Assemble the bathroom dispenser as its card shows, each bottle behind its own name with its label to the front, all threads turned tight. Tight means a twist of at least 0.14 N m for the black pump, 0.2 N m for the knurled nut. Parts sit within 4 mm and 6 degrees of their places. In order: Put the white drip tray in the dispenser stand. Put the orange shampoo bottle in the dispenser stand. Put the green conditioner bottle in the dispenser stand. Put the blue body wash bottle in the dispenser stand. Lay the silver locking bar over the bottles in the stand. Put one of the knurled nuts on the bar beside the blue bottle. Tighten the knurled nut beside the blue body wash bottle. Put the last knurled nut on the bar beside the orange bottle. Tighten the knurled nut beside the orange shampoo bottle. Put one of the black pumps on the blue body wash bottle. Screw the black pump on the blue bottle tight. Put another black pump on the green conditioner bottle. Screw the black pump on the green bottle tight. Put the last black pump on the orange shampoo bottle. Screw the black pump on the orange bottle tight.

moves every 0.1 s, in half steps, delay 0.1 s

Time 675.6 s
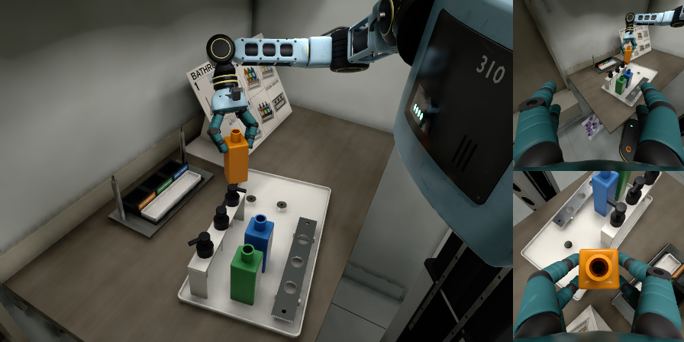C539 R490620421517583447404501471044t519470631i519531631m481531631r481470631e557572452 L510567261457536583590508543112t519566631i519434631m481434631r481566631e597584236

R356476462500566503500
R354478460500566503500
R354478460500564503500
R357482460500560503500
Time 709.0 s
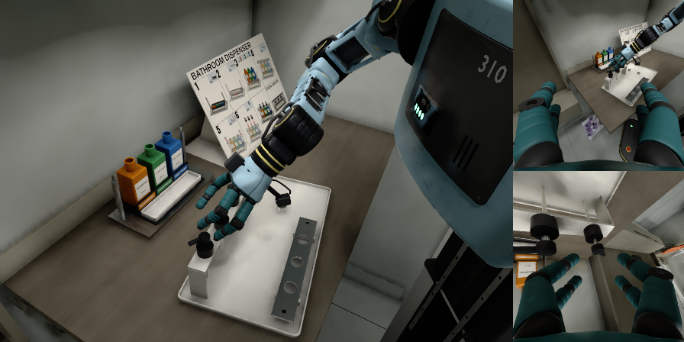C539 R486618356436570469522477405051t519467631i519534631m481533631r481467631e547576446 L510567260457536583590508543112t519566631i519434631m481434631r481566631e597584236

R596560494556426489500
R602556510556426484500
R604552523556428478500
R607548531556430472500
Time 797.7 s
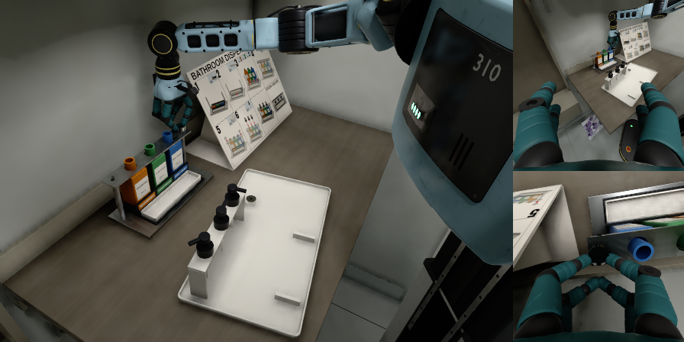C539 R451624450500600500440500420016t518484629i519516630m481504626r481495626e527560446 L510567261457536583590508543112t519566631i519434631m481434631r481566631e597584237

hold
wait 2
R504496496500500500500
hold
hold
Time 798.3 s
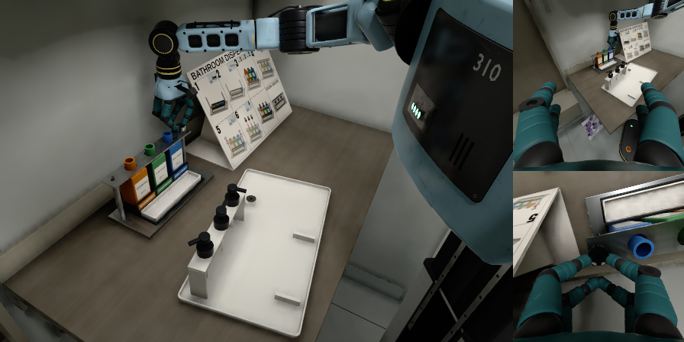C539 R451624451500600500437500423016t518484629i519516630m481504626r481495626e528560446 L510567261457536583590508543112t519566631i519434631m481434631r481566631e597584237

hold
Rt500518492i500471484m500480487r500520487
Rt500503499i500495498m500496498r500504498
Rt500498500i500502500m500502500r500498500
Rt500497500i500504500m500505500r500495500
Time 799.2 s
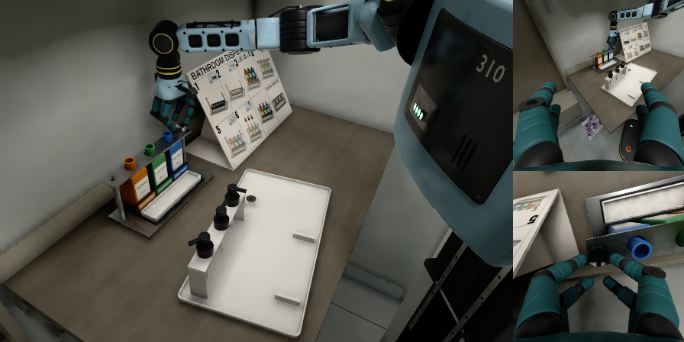C539 R451624450500600500437500423031t518476630i519523630m481517628r481483628e527560446 L510567261457536583590508543112t519566631i519434631m481434631r481566631e597584236

Rt500500501r500494502
Rt500502500i500501500
Rm500502501r500498501
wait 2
R500498494500464500500t500499500m500501500r500499500
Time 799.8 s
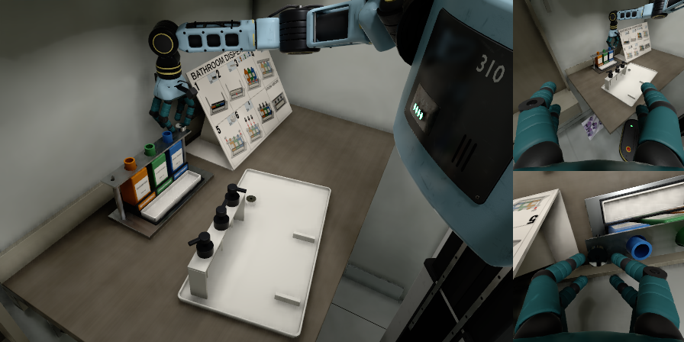C539 R451624450500600500437500423034t519475631i519525631m481525631r481475631e527560446 L510567261457536583590508543112t519566631i519434631m481434631r481566631e597584236

R497498489500428500500
R495498485500398500500
R497498483500394500500
R499500486500422500500
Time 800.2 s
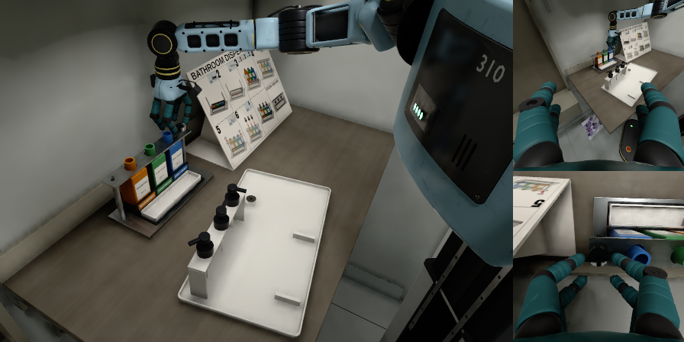C539 R450623449500600500463500407035t519474631i519525631m481525631r481475631e527560446 L510567261457536583590508543112t519566631i519434631m481434631r481566631e597584236

R500500492500456500500
hold
hold
R503498500
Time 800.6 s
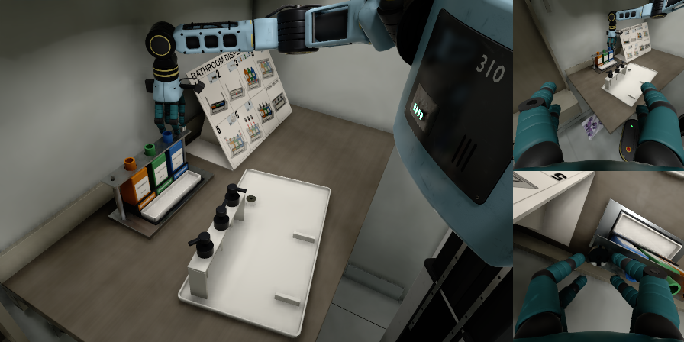C539 R450624447500600500497500400035t519474631i519525631m481526631r481475631e526560445 L510567261457536583590508543112t519566631i519434631m481434631r481566631e597584236

hold
Rt500502499i500497499m500496499r500504499
R506498500t500509497i500486496m500486496r500514496
Rt500510500i500490500m500490500r500510500
Rt500509501i500491501m500492501r500508501
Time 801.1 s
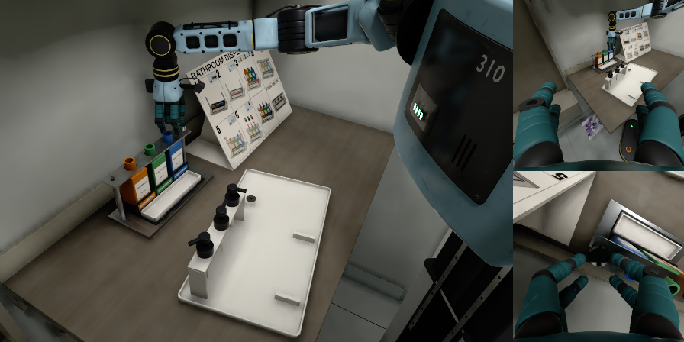C539 R450624447500600500497500400028t519477630i519522630m481522630r481479630e526560445 L510567261457536583590508543112t519566631i519434631m481434631r481566631e597584236

Rt500497502i500505502m500499502r500500502
Rt500495500m500498501r500502501
Rt500513495i500480492m500484493r500516493
Rt500527488i500461479m500467480r500533480
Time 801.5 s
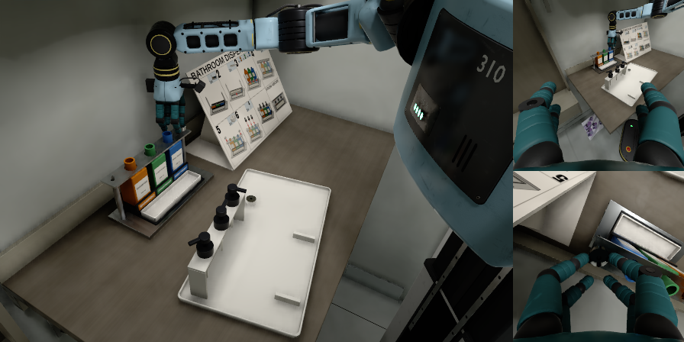C539 R450623447500600500497500400027t519479631i519522632m481515631r481485631e527559445 L510567261457536583590508543112t519566631i519434631m481434631r481566631e597584236

Rt500534481i500453466m500460467r500540468
Rt500531482i500455467m500468473r500532474
R503498500500510500500t500530483i500455468m500469475r500531475
R503498503500526500500t500529484r500530476
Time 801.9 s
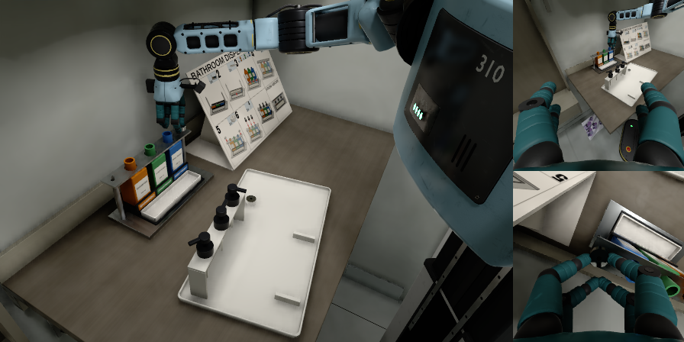C539 R450624447500600500497500400018t519484630i519518631m481505627r481495627e527560446 L510567261457536583590508543112t519566631i519434631m481434631r481566631e597584236

R504498504500532500500
R503498503500524500500
Ri500456469m500470476
hold
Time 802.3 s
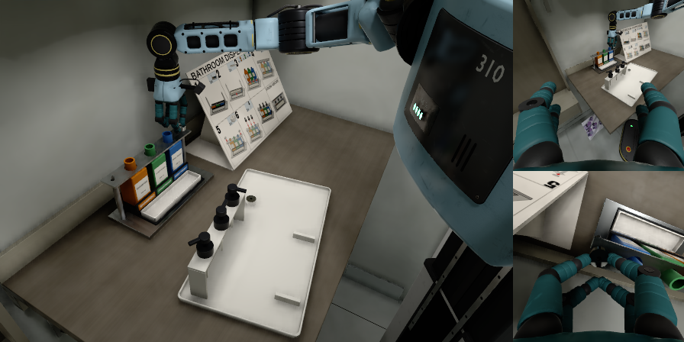C539 R450624448500600500483500401018t518484630i519518631m481505627r481495627e527560446 L510567261457536583590508543112t519566631i519434631m481434631r481566631e597584236

hold
hold
R504498501500518500500
R504498504500532500500
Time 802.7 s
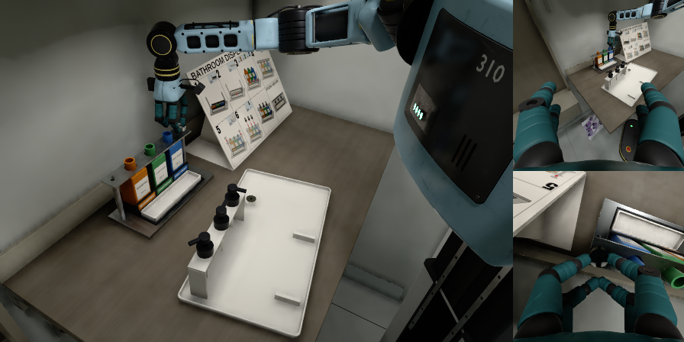C539 R450624448500600500482500402018t518484630i519518631m481505627r481495627e527560445 L510567261457536583590508543112t519566631i519434631m481434631r481566631e597584236

R504498504501532499500
hold
hold
R503498500501504501500
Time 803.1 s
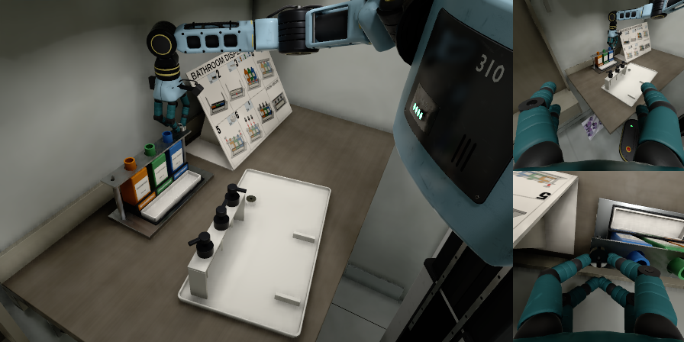C539 R451624448501600500468500405018t518484630i519518631m481505627r481495627e527560445 L510567261457536583590508543112t519566631i519434631m481434631r481566631e597584236

hold
hold
hold
R503498500500512500500
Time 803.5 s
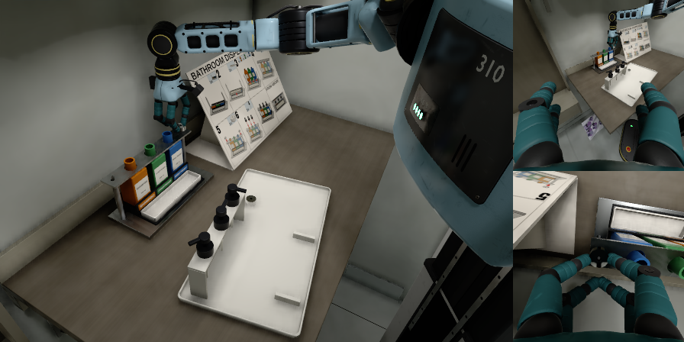C539 R451624448500600500467500406018t518484630i519518631m481505627r481495627e527560446 L510567261457536583590508543112t519566631i519434631m481434631r481566631e597584236

R504498501500520500500
R504498501500520500500
hold
hold
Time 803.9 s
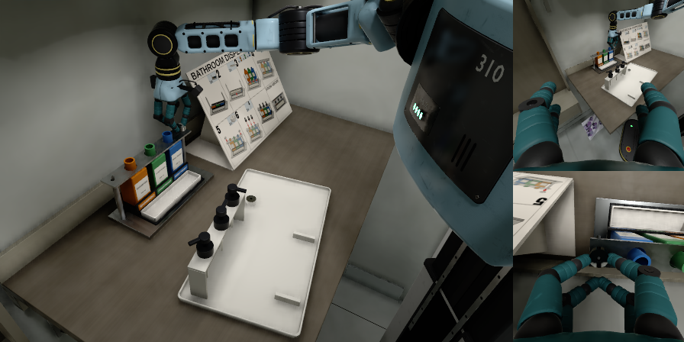C539 R451624449500600500459500409018t518484630i519518631m481505627r481495627e527560446 L510567261457536583590508543112t519566631i519434631m481434631r481566631e597584236

hold
hold
R503498500500512500500
R503498503500520500500
R504498501500520500500
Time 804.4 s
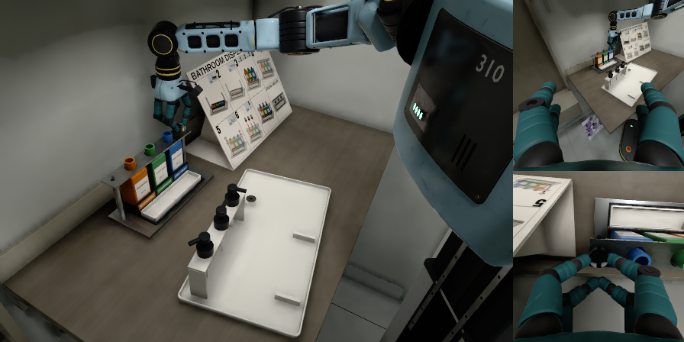C539 R451624449500600500457500410018t518484630i519518631m481505627r481495627e527560446 L510567261457536583590508543112t519566631i519434631m481434631r481566631e597584236

R503498500
hold
hold
hold
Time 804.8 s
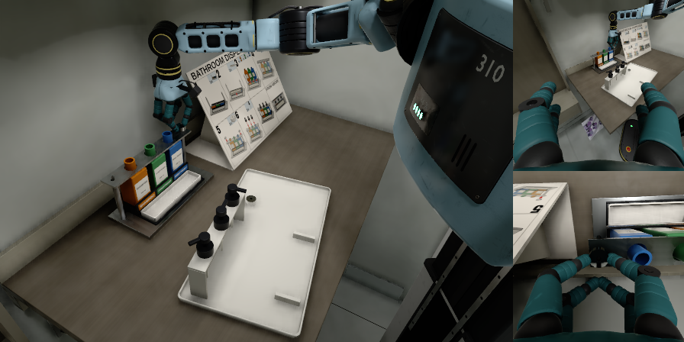C539 R451624449500600500450500413018t518484630i519518631m481505627r481495627e527560446 L510567261457536583590508543112t519566631i519434631m481434631r481566631e597584236

Rt501515494i499475488m500483490r500517490
Rt500501500i500501500m500500501r500500499
Rt500498500i500502500m500502500r500498500
Rt500496500i500504500m500504500r500496500
Rt500493500i500506500m500512501r500489502
Rt501492501i500506500m500514503r500487503
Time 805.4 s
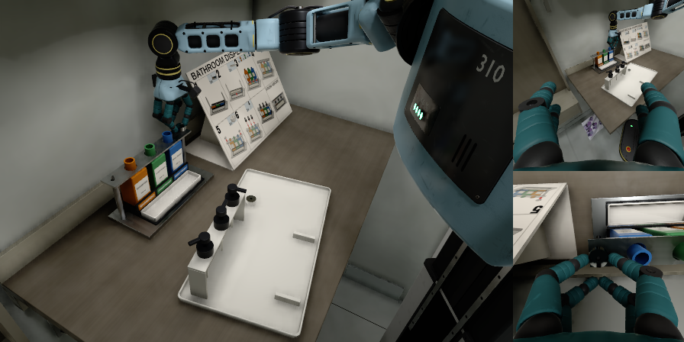C539 R451624449500600500450500413025t518480630i519521631m481508628r481492627e527560446 L510567261457536583590508543112t519566631i519434631m481434631r481566631e597584236

R503498500t501496501i500503500m500513503r500487503
Rm500509502r500491502
Rt500501500r500494501
Rm500503501
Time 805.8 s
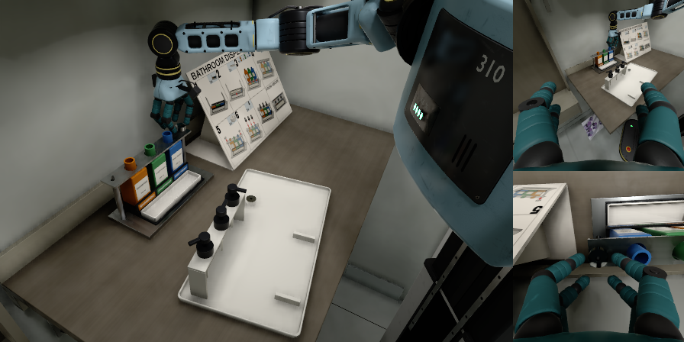C539 R451624449500600500450500414035t519474631i519525631m481522631r481478630e527560446 L510567261457536583590508543112t519566631i519434631m481434631r481566631e597584236

Rm500502500
hold
Rm500501500
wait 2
Re500510494
R501498499e499524486
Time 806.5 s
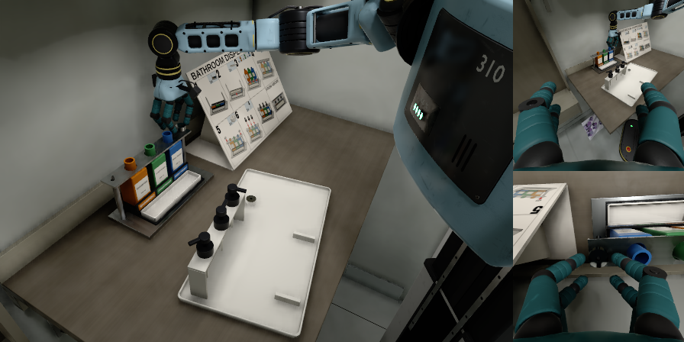C539 R451624449500600500450500414034t518475631i519525631m481525631r481476631e527560446 L510567261457536583590508543112t519566631i519434631m481434631r481566631e597584236

Re499538477
Re499544472
Re497546468
Re496542466
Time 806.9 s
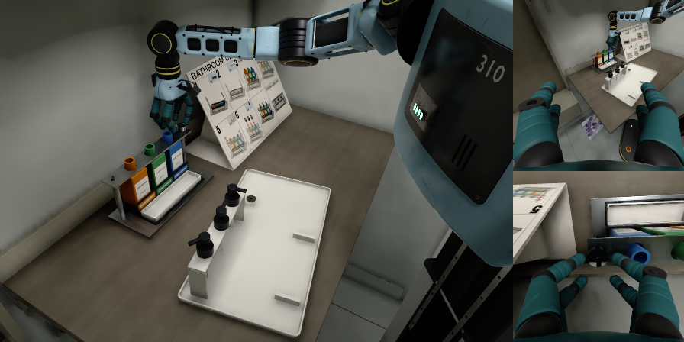C539 R451623449500600500450500414034t518475631i519525631m481525631r481476631e527565443 L510567261457536583590508543112t519566631i519434631m481434631r481566631e597584236

hold
hold
hold
hold
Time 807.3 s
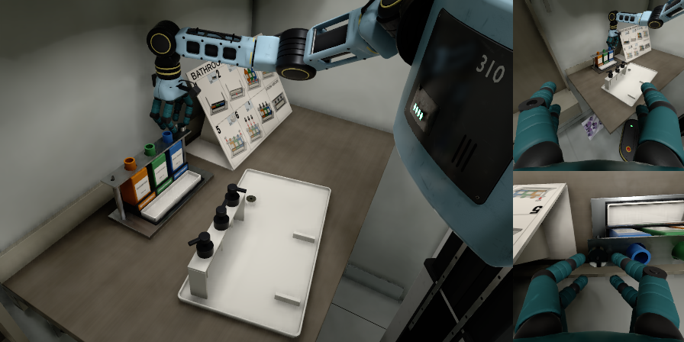C539 R451624449500600500450500414034t518475631i519525631m481525631r481476631e527570439 L510567261457536583590508543112t519566631i519434631m481434631r481566631e597584236

hold
R503486500
R504470496501500501500
R509454481503496506500
R518450465505490513500t500496500i500504500m500504500r500495500
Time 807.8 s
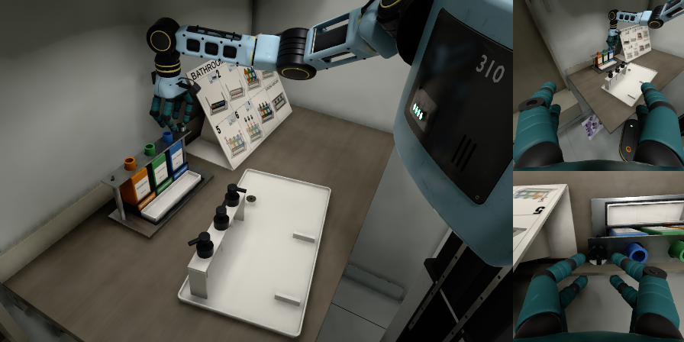C539 R451621449500600500450500414034t518475631i519525631m481525631r481476631e527570439 L510567261457536583590508543112t519566631i519434631m481434631r481566631e597584236

R536464452511476526500e576522535
R553484443516462539500e615524547
R568502438522452547500m500502500e638516551
R575512433526444549500
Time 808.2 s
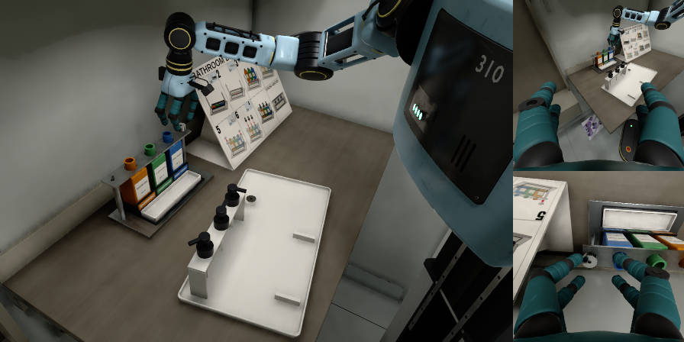C539 R456616442484598506462500407041t518471631i519529631m481528631r481471631e538573444 L510567261457536583590508543112t519566631i519434631m481434631r481566631e597584236

R578522428531442546500
R579528423536440541500
R582534423537438537500
R585536426535434530500
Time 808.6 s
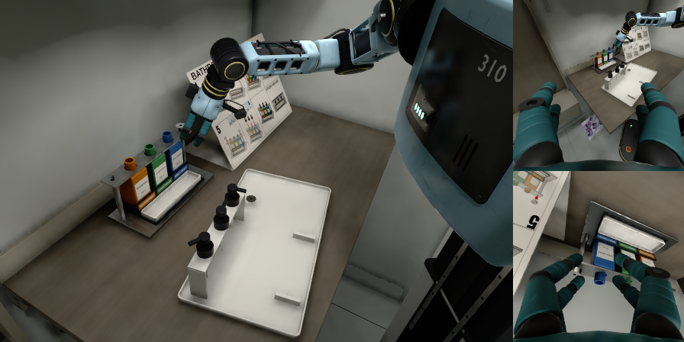C539 R468620431456589515492512401042t518471631i519529631m481529631r481471631e560572452 L510567261457536583590508543112t519566631i519434631m481434631r481566631e597584236

R587542433529432510500
R586546443524430489500
R580550454519432471500e495442528
R574550462517436458500e466442528
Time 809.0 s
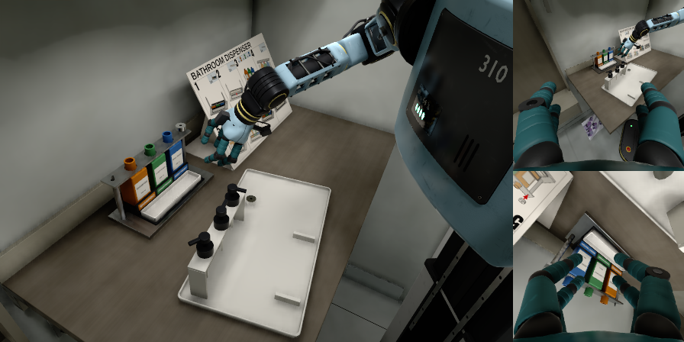C539 R481626420447584510528529408042t518471631i519529631m481529631r481471631e573565455 L510567261457536583590508543112t519566631i519434631m481434631r481566631e597584236

R570552469516438450500e449452523
R568550471516438447500e444472513
R567552475515440446500e453502500
R563552474511440447500e466532487
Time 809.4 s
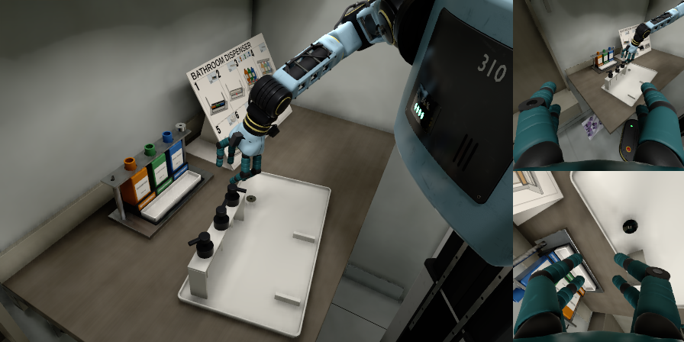C539 R493635414468595503565525428042t518471631i519529631m481529631r481471631e567558459 L510567261457536583590508543112t519566631i519434631m481434631r481566631e597584236

R549554477507446452500
R532554478503452459500
R518546481499462469500
R508536486498472479500
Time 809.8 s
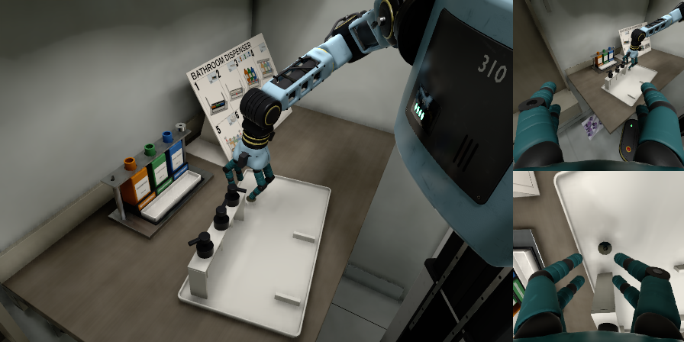C539 R501644411492600502587508452042t518471631i519529631m481529631r481471631e562564456 L510567261457536583590508543112t519566631i519434631m481434631r481566631e597584236

R505522491498484487500
hold
hold
hold
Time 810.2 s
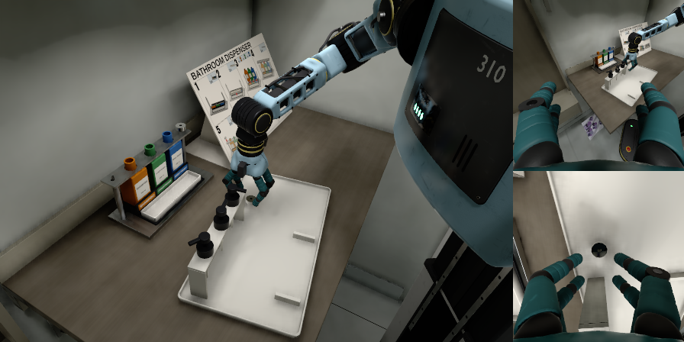C539 R502648409500600500592500460042t518471631i519529631m481529631r481471631e560569453 L510567261457536583590508543112t519566631i519434631m481434631r481566631e597584236

hold
hold
hold
hold
R500500503
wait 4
R501508499
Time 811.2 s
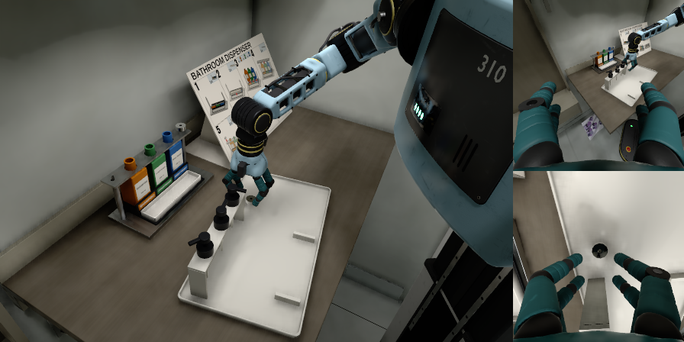C539 R502648409500600500592500460042t518471631i519529631m481529631r481471631e560569453 L510567261457536583590508543112t519566631i519434631m481434631r481566631e597584236

R501518499
R503532497
R503540497
R503540497
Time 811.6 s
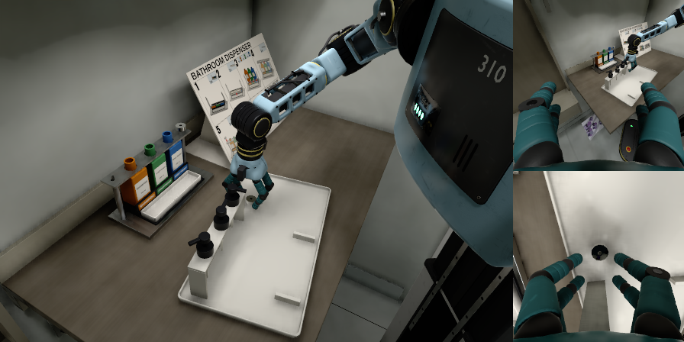C539 R502652409500600500592500460042t518471631i519529631m481529631r481471631e560571452 L510567261457536583590508543112t519566631i519434631m481434631r481566631e597584236

R501532499500500500500
R501520499
R503510500
hold
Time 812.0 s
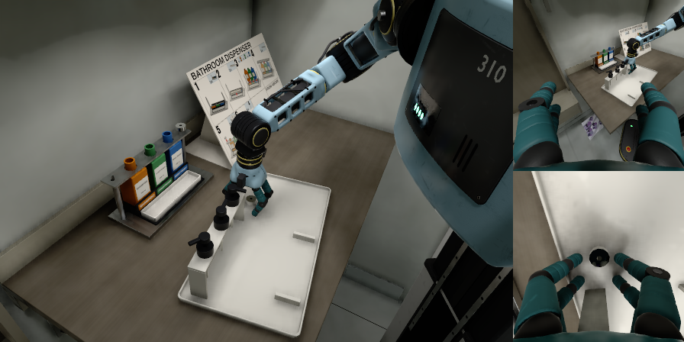C539 R502657409500600500592500460042t518471631i519529631m481529631r481471631e560574450 L510567261457536583590508543112t519566631i519434631m481434631r481566631e597584236

Rt500506500i500494500m500494500r500505500
Rt500512500i500488500m500488500r500511500
Rt500512500i500488500r500511500
Ri500490500m500489500r500511500
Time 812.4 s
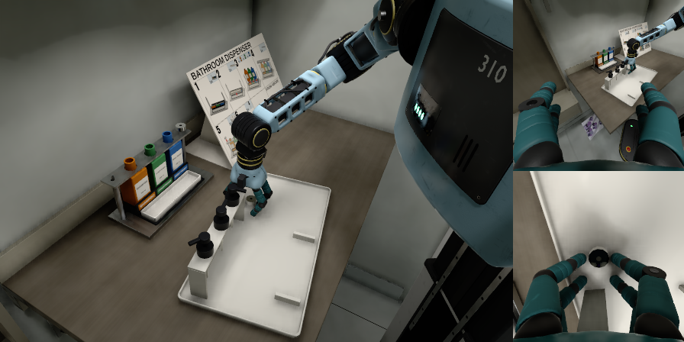C539 R502657409500600500592500460027t518479631i519522631m481522631r481477631e560574450 L510567261457536583590508543112t519566631i519434631m481434631r481566631e597584236

Rt501500500i500499500m500495500r500504500
Rt500499499i500500499m500496500r500504500
Rt500504499i500494498m500497499r500502499
Rt500509497i500488496m500491496r500508497
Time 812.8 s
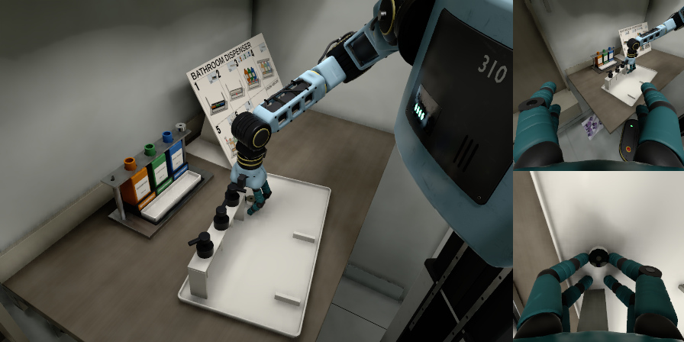C539 R502657409500600500592500460024t519480631i519520631m481515631r481484631e560574450 L510567261457536583590508543112t519566631i519434631m481434631r481566631e597584236

Rt500513496i500482494m500486494r500513494
Ri500482494r500512495
hold
Rt500507498i500487496m500501500r500500501
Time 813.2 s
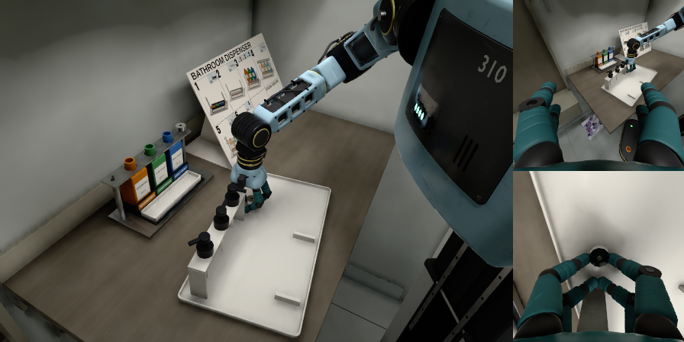C539 R502657409500600500592500460020t519483630i519519631m481505627r481493627e560574450 L510567261457536583590508543112t519566631i519434631m481434631r481566631e597584236

Rt500504499i500491498m500504502r500496502
hold
Rt500506499i500490497m500502501r500498501
Rt500507498i500489496m500499499r500501499
Rt500508497i500487495m500497498r500503498
